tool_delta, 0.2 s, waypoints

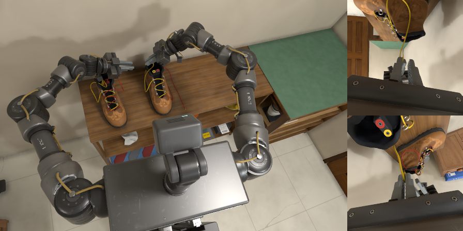R -31 913 715, -69 72 -7, 11 2 -99, 4. L -114 915 687, 80 45 40, -34 -20 92, 14. Base. Camera 1196, 9 90 43, 99 -10 0

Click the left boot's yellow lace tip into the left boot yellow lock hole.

R534490508510527518496 L496504512503518503500 B500500499
